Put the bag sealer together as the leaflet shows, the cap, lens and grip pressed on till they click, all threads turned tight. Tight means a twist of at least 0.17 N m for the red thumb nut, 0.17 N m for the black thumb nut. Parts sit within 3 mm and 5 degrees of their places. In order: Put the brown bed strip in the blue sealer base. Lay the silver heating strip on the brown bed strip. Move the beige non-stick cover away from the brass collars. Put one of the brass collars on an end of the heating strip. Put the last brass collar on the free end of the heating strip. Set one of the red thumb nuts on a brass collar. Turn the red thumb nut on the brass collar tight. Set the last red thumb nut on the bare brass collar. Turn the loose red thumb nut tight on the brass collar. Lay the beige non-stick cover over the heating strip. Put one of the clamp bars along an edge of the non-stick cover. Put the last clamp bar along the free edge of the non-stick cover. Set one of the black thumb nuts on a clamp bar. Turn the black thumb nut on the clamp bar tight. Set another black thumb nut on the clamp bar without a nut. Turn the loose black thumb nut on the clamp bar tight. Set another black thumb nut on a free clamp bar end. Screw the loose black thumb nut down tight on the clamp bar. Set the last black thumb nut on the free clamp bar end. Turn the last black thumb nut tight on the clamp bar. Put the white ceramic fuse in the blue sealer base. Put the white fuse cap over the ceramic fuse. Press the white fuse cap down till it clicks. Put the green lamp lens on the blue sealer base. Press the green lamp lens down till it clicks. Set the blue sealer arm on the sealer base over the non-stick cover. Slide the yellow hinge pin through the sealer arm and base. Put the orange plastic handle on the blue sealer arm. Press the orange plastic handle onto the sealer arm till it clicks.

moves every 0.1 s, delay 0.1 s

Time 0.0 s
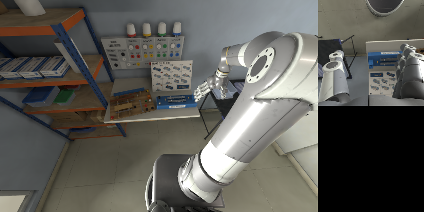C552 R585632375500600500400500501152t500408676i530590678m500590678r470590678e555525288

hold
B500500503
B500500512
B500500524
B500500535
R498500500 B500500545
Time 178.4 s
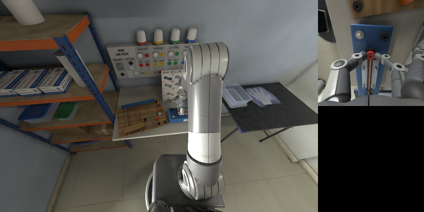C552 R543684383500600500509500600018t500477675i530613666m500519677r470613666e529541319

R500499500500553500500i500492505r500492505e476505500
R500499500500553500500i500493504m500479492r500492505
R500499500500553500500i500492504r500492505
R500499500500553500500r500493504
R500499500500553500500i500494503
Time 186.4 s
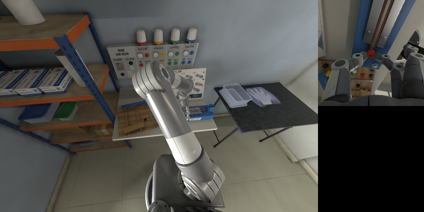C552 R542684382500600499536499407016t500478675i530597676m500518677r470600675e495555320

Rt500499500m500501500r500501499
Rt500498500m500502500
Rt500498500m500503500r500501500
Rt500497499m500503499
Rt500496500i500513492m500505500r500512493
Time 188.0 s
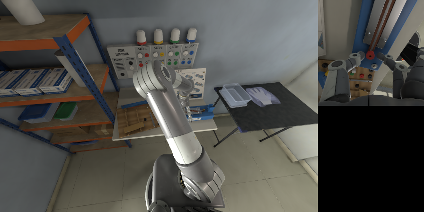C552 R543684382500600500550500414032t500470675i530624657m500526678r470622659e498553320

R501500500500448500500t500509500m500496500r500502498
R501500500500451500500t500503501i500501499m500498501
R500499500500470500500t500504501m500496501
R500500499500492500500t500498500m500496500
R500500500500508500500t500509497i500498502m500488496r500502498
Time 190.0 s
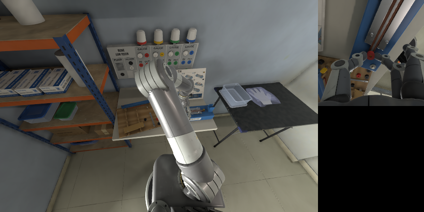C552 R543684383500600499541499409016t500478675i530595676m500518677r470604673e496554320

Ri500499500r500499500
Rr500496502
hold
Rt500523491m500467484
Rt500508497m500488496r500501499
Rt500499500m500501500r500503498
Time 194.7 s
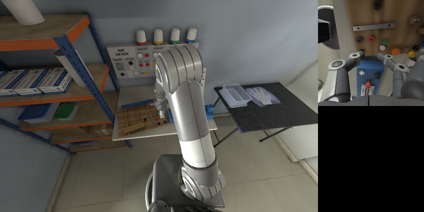C552 R502685376500600500467500594034t500470676i530625656m500527678r470623659e514540314

R488513498500468500500
R490510499500472500500
R494507499500480500500
R496505499500488501500
R498502499500495501500
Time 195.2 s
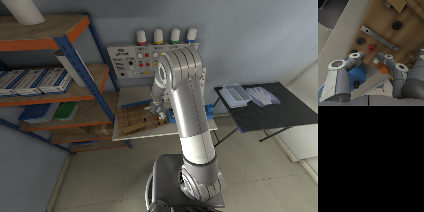C552 R497691375501600500424501565034t500470676i530625656m500527678r470623659e515543319

R499500500500499500500
hold
R500500500
hold
hold
R500503500
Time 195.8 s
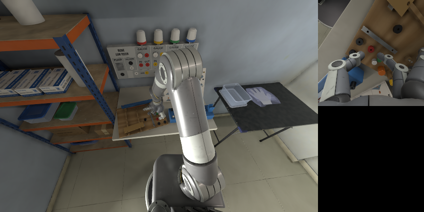C552 R497691375500600500422500563034t500470676i530625656m500527678r470623659e515543319

R500507500
R500513500
R500516500500501500500
R500516500
R500514499
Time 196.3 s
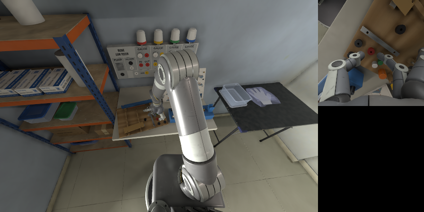C552 R497697375500600500423501564034t500470676i530625656m500527678r470623659e514547323

R500509499
R500505500
R500502500
Rm500501500
Rt500504500m500496500r500502498
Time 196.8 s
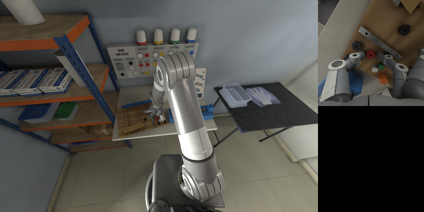C552 R496701375500600500423500564033t500470676i530625656m500527678r470623659e513549324

Rt500505500m500495500
hold
Rt500505500m500495500
Rt500505500m500496500
Rt500505500
Rt500503499i500499501m500495498r500502498
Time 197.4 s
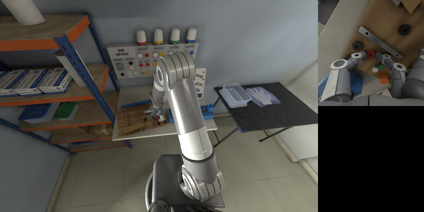C552 R497701375500600500423501564021t500476676i530625656m500521678r470622659e513549324

Rt500505498i500494505m500491497r500499501
Rt500507497i500493506m500488495r500494505
Ri500492506m500490496r500492507
Rt500508498i500492506m500490497r500491507
Ri500492506r500492506
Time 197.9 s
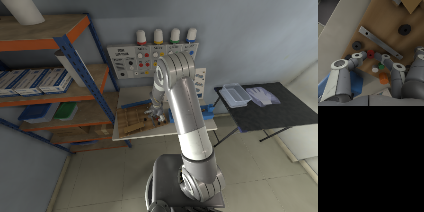C552 R497701375500600500423501564018t500477675i530616664m500518677r470614666e513549324

Rt500507498i500492505
Ri500492505r500497502
Ri500492505
Ri500492505
R500497500i500492505
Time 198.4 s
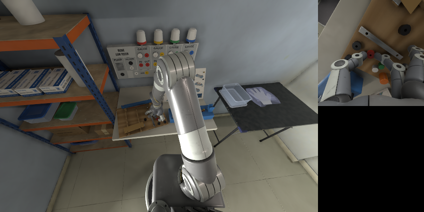C552 R497701375500600500423501564018t500477676i530604672m500519678r470608670e513549324

R501492500i500491504r500499501
R504485500
R509478501
R516471503
R524466503
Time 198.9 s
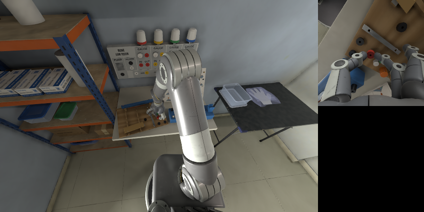C552 R501691376500600500423500563018t500477676i530595676m500519678r470606672e518543319

R531464504
R536465504500500500500e519482481
R539469505e518486483
R541474506
R546483507
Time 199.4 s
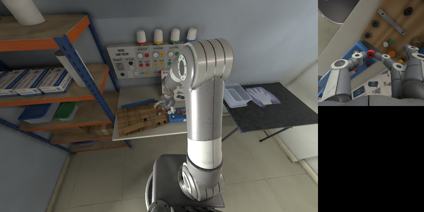C552 R521673378500600501423499563018t500477676i530595676m500519678r470606672e529533309

R549490507
R551496507
R551499507
R552500507
R553500507
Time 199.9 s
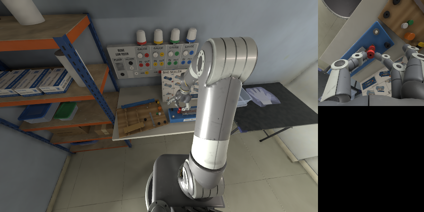C552 R549670382500600500423500563018t500477676i530595676m500519678r470606672e540534311

R553500507500500499500
R552500507
R552500507
R552501507
R551504506
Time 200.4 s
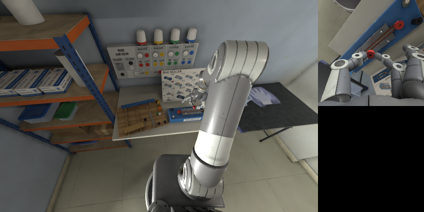C552 R578671386500600500423500563018t500477676i530595676m500519678r470606672e552538316

R547507506
R537510505e515513513
R527512504
R516511503
R508509501
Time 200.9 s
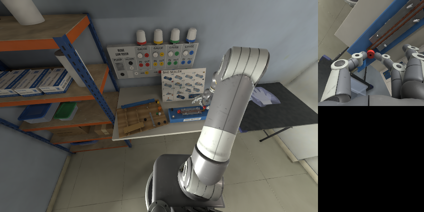C552 R597676389500600500423500563018t500477676i530595676m500519678r470606672e560544322

R503505500
hold
hold
R499501500
R499504501500501500500
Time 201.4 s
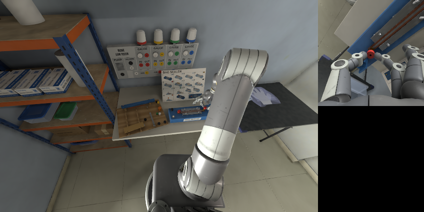C552 R598678389500600500423500563018t500477676i530595676m500519678r470606672e561545323

R499506501500502500500
R499507501500502500500
R499507500500502500500
R500506500
R500504500
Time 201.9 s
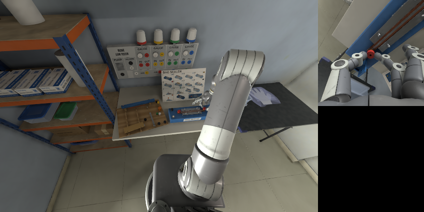C552 R597681389500600500425500566018t500477676i530595676m500519678r470606672e561547325

R500502500
R500501500
hold
hold
Rt500504499m500495499
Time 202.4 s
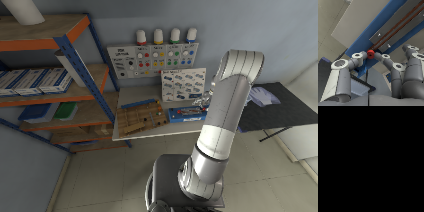C552 R597682390500600500425500566018t500477675i530595676m500518677r470606672e561547325

Rt500499500m500499500r500501500
Rt500498500m500501500
Rt500497500m500502499
Rt500496500m500503499r500500501
Ri500502499m500503500
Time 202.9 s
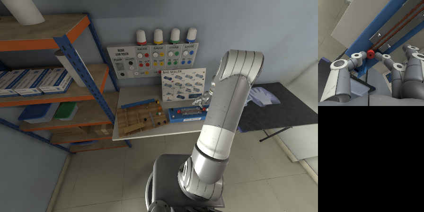C552 R597682389500600500425500566023t500475675i530595676m500521678r470606671e561547325

Rt500499500i500507497m500503500r500504498
Ri500518490r500508494
Ri500520488m500502500r500514489
Ri500519488r500514489
Rt500504500i500515489m500496500r500512490
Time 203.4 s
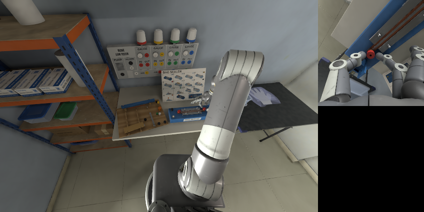C552 R597682389500600500425500566028t500473676i530616664m500524678r470618663e561547325

hold
Rt500504500
Rt500502500i500501499r500501500
Rt500506498i500498501m500491497r500495504
Rt500511496i500495504m500484494r500493506
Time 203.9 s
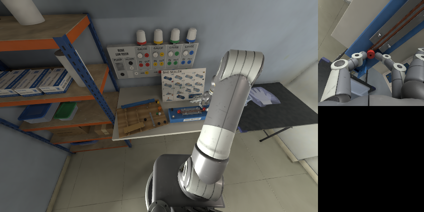C552 R597682389500600500425500566020t500477676i530622659m500520678r470624658e561547325

Rt500513495i500492506m500481492r500490508
Rt500514495i500493505m500480492r500494505
R500500500500503500500i500496503r500496503
R500501500500508500500i500499501r500498502
R500501500500520500500r500497502
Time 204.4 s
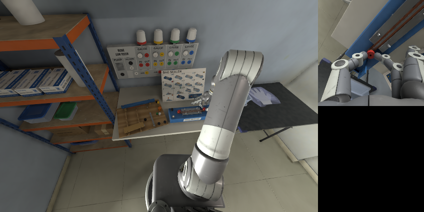C552 R597682390500600500429500570017t500478675i530608671m500518677r470611668e561547325

R500501500500535500500
R499501500500543500500
R499501500500545500500i500499500
R499501500500546500500
R499501500500546500500e482505509
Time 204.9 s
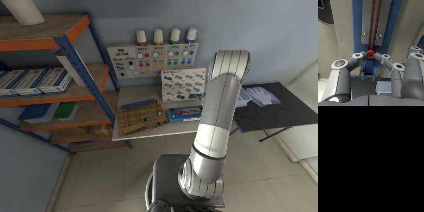C552 R597682390500600500500500600017t500478675i530607670m500518677r470606672e553549329

R499501500500546500500t500507498i500501500m500490497r500501499
R499501500500546500500t500499500m500499500r500501500
R499502500501531500500t500498500m500501500
R499505500501507500500t500497500m500502500r500502499
R500505500500483500500t500497500m500503500
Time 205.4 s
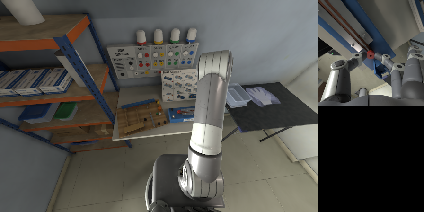C552 R597683390500600500558500581022t500476675i530608670m500521678r470606671e547551332

R500503500499464500500r500499501
R500500500500454500500r500499500
R500499500500452500500t500499500i500507495m500502500r500507495e516495492
R501499500500452500500t500499500i500508494m500503500
R500500500500452500500t500498500i500508494r500516488
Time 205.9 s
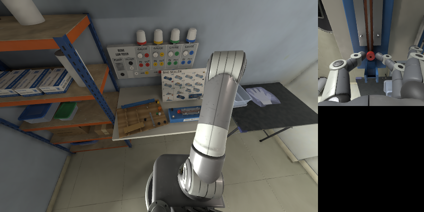C552 R597684390500600500479500598027t500474675i530613667m500524678r470608670e556549328

R501500500500452500500t500504500i500512490m500496500r500517486
R500500500500452500500m500496500
R500500500500476500500
R500500500500519500500t500500499i500502498m500499500r500507494e491501504
R499500500500546500500t500504499i500499501m500493498r500504497
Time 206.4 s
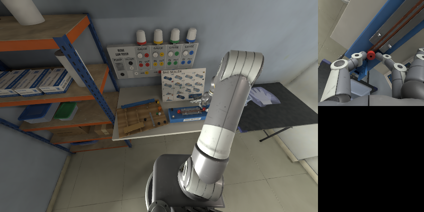C552 R597684390500600500438500578022t500476675i530624657m500522678r470620661e560548326

R499500500500553500500t500509496i500495505m500485494r500499501
R500500500500554500500t500513495i500493506m500481492r500493506
R500499500500554500500i500492506m500483493r500491507
R500499500500554500500t500506498i500499501m500492497r500498502e479506509
R500499500500553500500t500499500i500505496m500500501r500505495
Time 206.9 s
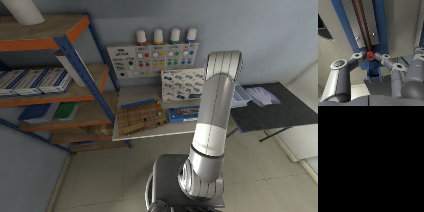C552 R597684389500600500537500593018t500477675i530617664m500519677r470615665e549551331

R500499500500528500500t500498500m500502500r500507494
R500500500500484500500t500496500m500503500
R500500499500455500500r500501499
R501500499500447500500
R500499500500446500500m500501500r500501500
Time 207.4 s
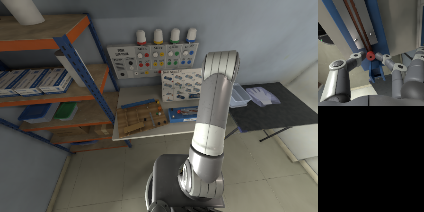C552 R597684389500600500509500600026t500473675i530622659m500522677r470620660e553550330

R500500501500446500500t500499501i500501499m500502501r500503498e517496492
R500500500500447500500t500502501i500502498m500497501r500504497
R500500500500447500500t500503501i500502498
R500499500500471500500t500504500
R500500500500516500500t500500501m500499500
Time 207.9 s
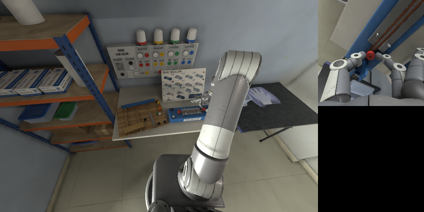C552 R597683390500600500428500569022t500475676i530622660m500521678r470625657e561548326

R500500500500546500500t500504499i500502498m500493498r500499501
R499500500500553500500t500509497i500498501m500484494r500496504
R500500500500554500500t500515495i500494505m500478491r500491507e479505510
R500500500500554500500t500514495i500493506r500491507
R500499500500553500500t500506498i500500501m500490497r500499501
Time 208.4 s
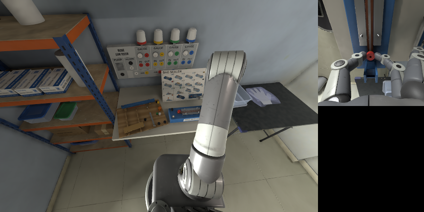C552 R597684390500600500517500599018t500477675i530615666m500518677r470617664e552550330

R500499499500553500500t500499500i500505496m500501500r500505496
R500500500500529500500t500497500m500502500r500507495
R499500500500484500500t500496500i500506495m500503500
R500500499500455500500t500495500m500503500
R501500499500447500500t500497500m500503500e517494492
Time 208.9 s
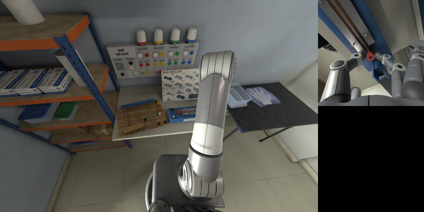C552 R597684389500600500529500596026t500473676i530618663m500522678r470622659e551550331

R500499500500446500500t500499500i500503497m500503500
R499500501500446500500i500506495m500503500r500501499
R501500500500446500500t500505500i500508493m500496500r500502499
R501499500500447500500
hold
